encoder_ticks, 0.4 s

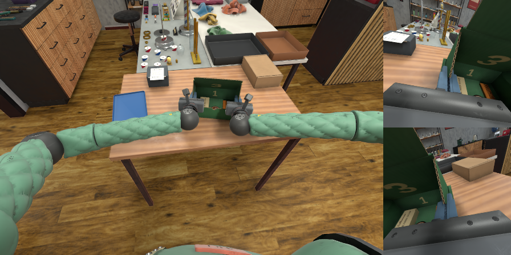R joints 63 55 -97 119 -21 -79 106, 774 -280 94, 96 -21 -20, -22 -98 -1, 2. L joints 55 27 -85 106 -22 -67 88, 819 -73 95, 96 -19 -20, -20 -98 1, 2. Torso joints 713. Head -5 50. Camera 140 -9 667, 63 -5 -77, -8 -100 0
2763,2675,945,3404,1814,1145,3254,2,2674,2351,1083,3255,1801,1283,3048,2,713,1996,2617

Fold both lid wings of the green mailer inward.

2763,2675,946,3404,1816,1146,3254,22,2674,2350,1082,3254,1802,1282,3047,0,713,1996,2616
